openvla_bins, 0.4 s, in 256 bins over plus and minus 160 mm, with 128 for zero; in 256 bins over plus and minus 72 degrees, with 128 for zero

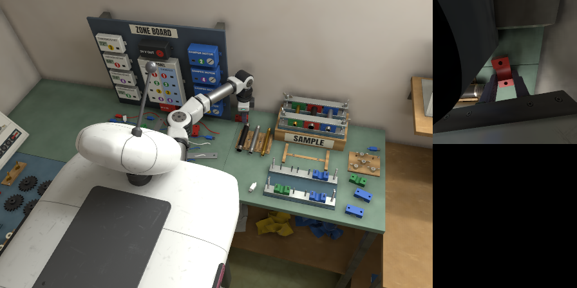R 130 -123 1614, 8 64 77, 12 -77 63, 32. Base. Camera 2034, -8 -64 -76

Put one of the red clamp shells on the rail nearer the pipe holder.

127 124 123 128 128 128 1 128 128 128
